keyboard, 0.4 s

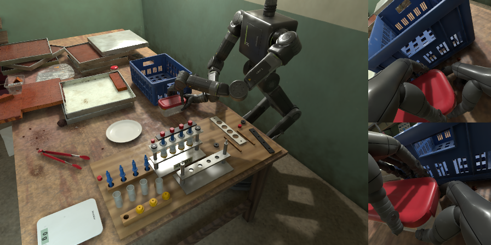R -23 860 1252, -74 50 -45, -51 0 86, 71, tips 17 8 125, 24 97 127, 6 93 125, -10 43 56, -22 41 51. L -31 801 1250, 7 100 5, 51 0 -86, 94, tips 15 6 125, 22 -103 125, 4 -102 125, -13 -102 122, -27 -98 106. Base. Camera 886, 0 62 78, 100 -1 0

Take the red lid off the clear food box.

R> z5 thumb 0 -26 3 index 1 10 -1 middle 0 15 1 L> d8 r60 s23 q1 x15 thumb 0 1 0 middle 0 -1 0
